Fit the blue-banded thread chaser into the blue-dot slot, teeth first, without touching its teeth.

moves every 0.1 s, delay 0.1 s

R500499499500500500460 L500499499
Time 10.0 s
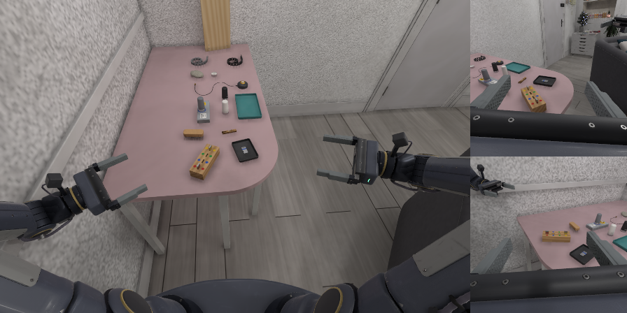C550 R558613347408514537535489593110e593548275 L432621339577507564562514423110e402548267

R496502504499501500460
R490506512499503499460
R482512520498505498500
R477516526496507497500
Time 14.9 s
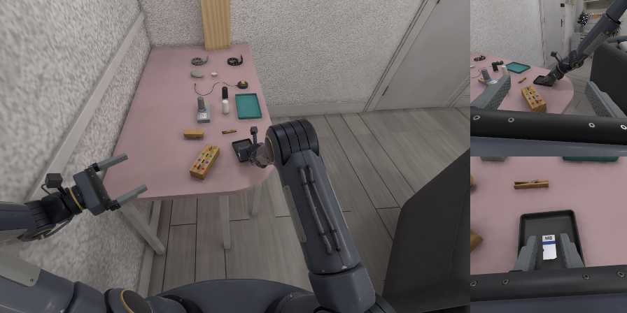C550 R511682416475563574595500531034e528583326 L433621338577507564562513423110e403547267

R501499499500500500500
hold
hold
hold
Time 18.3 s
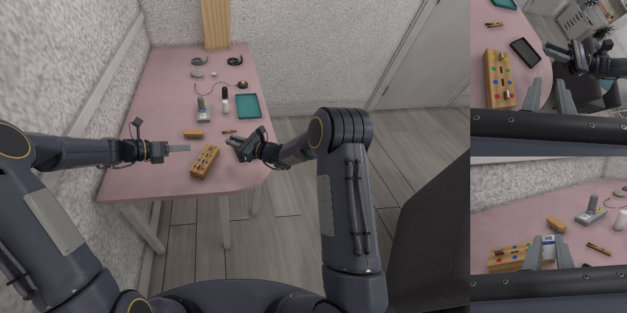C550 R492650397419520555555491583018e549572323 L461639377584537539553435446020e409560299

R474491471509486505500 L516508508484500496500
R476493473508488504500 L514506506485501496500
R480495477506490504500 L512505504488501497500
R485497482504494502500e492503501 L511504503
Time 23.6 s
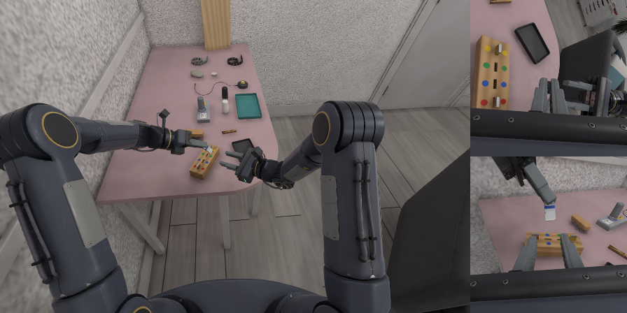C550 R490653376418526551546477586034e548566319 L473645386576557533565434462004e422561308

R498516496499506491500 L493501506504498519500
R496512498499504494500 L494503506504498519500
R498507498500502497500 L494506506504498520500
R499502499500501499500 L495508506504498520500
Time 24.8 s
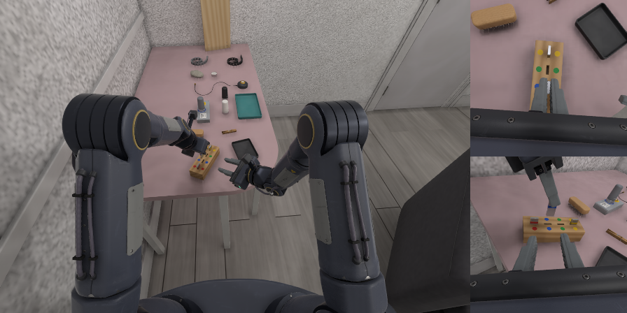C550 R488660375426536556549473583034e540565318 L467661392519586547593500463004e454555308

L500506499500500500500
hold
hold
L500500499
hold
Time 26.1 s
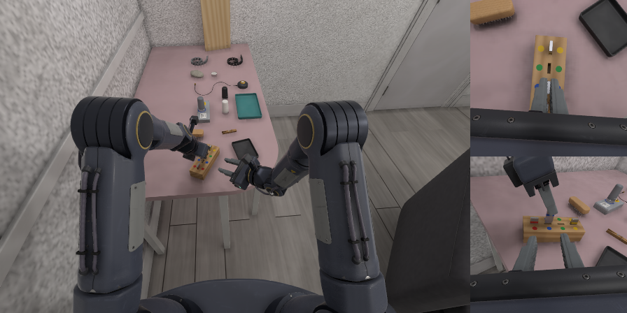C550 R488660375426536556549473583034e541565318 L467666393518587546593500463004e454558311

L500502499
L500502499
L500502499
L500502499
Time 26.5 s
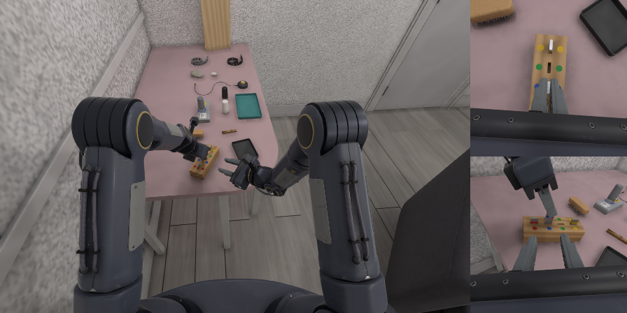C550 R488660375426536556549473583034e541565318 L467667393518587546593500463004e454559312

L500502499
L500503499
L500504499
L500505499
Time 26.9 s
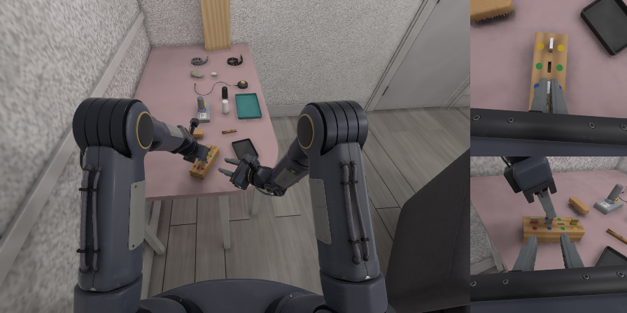C550 R488660375426536556549473583034e541565318 L467669393518587546593500463004e453560312

L500505499
L500504499
L500503499
L500502499
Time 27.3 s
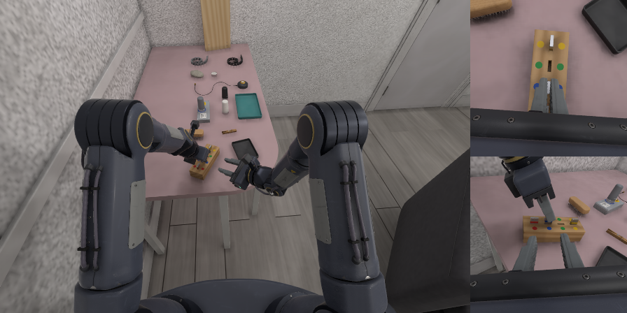C550 R488660375426536556549473583034e541565318 L467671393518587546593500463004e453561313

L500502499
L501502500
hold
L500502499
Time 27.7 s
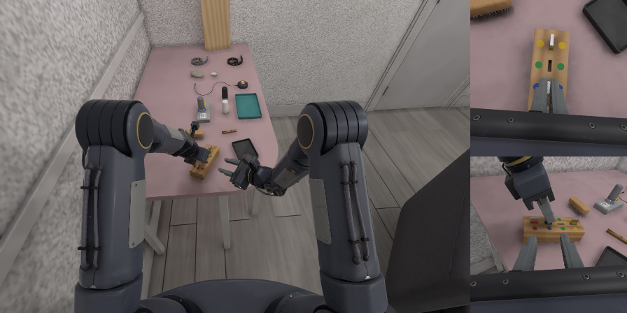C550 R488660375426536556549473583034e541565318 L467672393518587547593500463004e452561314

L500503499
hold
L500499499
hold
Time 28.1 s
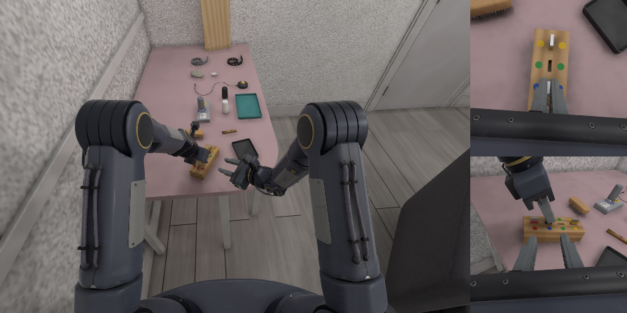C550 R488660375426536556549473583034e541565318 L467672393519586547593500463004e452562314

hold
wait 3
L500499499500500500516
hold
hold
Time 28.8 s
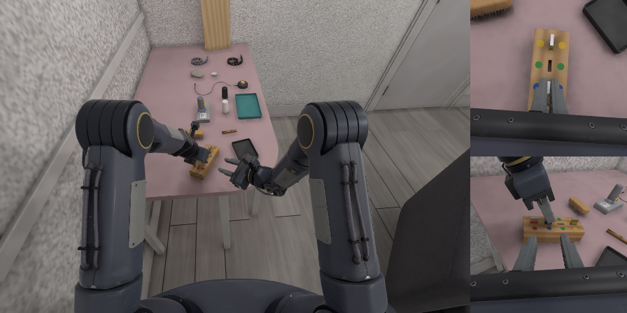C550 R488660375426536556549473583034e541565318 L467672393518587546593500463004e452561314

hold
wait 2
R501498498500500500540 L500498498
R503496497500500500540 L500493497
R506494495500500500540 L499486494500500500540
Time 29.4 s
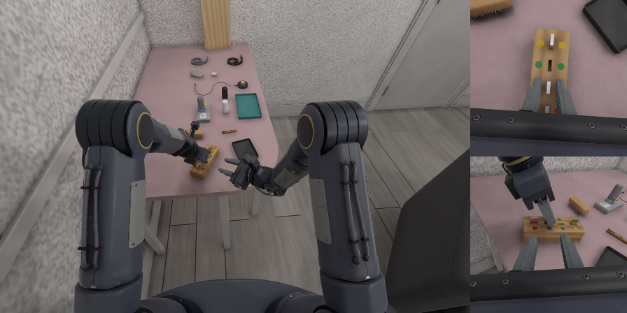C550 R489660374425536556549473583034e541565317 L467672392518587546593500463020e452561314

R508493493500500500540 L497479491500500500540
R510491492500500500540 L496472489500500500540
R511489491500500500540 L495464488500500500540
R511490491500500500526 L495461487500500500540
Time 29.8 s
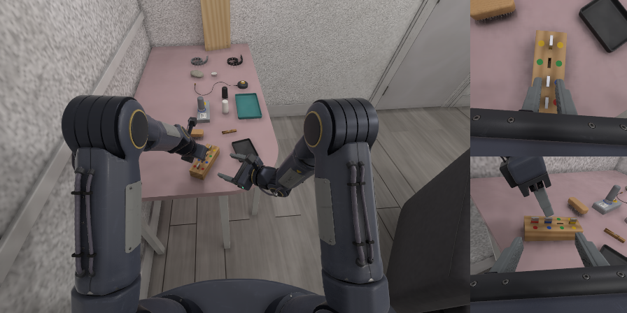C550 R492657372426536556549473583084e543562315 L466664390519587546593500463020e453555308

R510490491 L495462488500500500540
R508491493 L497468490500500500540
R506493495 L498475493500500500540
R504495496 L498482494500500500535
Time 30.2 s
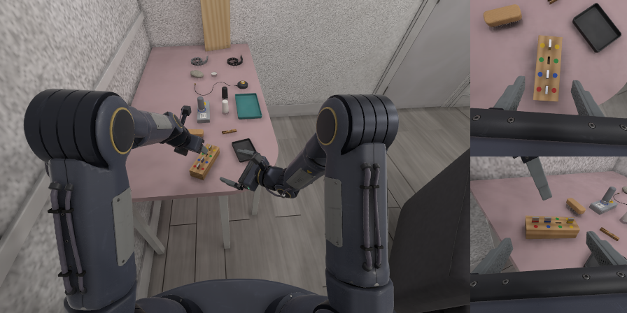C550 R496653369426536556550473583110e547558312 L464649385519586547593500463075e453547298

hold
hold
hold
hold
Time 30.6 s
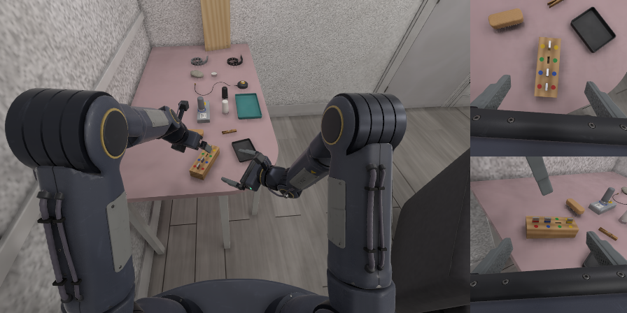C550 R497652368426536556549473583110e548557311 L464645384519586547593500463110e453545295

hold
hold
hold
hold
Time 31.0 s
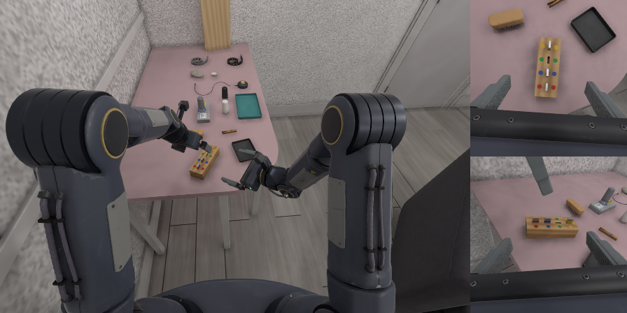C550 R497652368426536556549473583110e548557311 L464645384519586547593500463110e453545295

hold
hold
hold
hold
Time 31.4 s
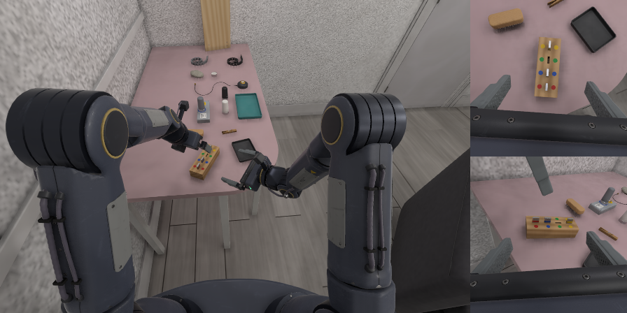C550 R497652368426536556549473583110e548557311 L464645384519586547593500463110e453545295

done
